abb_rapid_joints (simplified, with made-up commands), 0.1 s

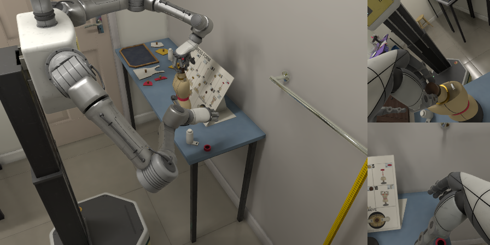R joints 25 47 -66 112 -18 -51 127, 593 -123 988, 34 56 -76, 92 -36 15, 100, tips 9 -7 134, 24 109 135, 7 109 135, -11 110 131. L joints 84 36 -82 78 126 -98 -119, 600 112 1117, -1 -2 -100, 100 7 -1, 19, tips 16 -32 134, 26 -69 135, 6 -66 135, -11 -46 60. Torso joints 911. Base. Camera 45 -1137 1916, 31 70 -64, 91 -42 -1
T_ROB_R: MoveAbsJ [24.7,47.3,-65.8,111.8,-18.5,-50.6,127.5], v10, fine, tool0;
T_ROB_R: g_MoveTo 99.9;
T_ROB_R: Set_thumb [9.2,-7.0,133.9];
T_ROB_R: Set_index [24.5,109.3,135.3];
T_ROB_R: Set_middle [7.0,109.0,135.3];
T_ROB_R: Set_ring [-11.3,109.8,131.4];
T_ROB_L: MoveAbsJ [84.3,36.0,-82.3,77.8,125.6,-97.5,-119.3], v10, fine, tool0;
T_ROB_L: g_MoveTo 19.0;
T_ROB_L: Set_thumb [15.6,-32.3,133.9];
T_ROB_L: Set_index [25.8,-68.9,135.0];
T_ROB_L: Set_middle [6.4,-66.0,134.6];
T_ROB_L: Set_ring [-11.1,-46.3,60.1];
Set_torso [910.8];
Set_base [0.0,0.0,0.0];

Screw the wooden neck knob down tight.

T_ROB_R: MoveAbsJ [24.8,47.4,-65.8,111.8,-18.4,-50.5,127.5], v10, fine, tool0;
T_ROB_R: Set_middle [6.9,109.1,135.3];
T_ROB_R: Set_ring [-11.3,109.9,131.4];
T_ROB_L: MoveAbsJ [87.0,32.0,-86.0,79.5,119.1,-104.6,-136.4], v200, fine, tool0;
T_ROB_L: g_MoveTo 4.0;
T_ROB_L: Set_thumb [16.5,-56.2,125.5];
T_ROB_L: Set_index [23.7,-56.0,131.1];
T_ROB_L: Set_middle [5.9,-55.7,130.1];
T_ROB_L: Set_ring [-11.1,-45.5,60.7];
Set_base [0.0,0.1,0.0];
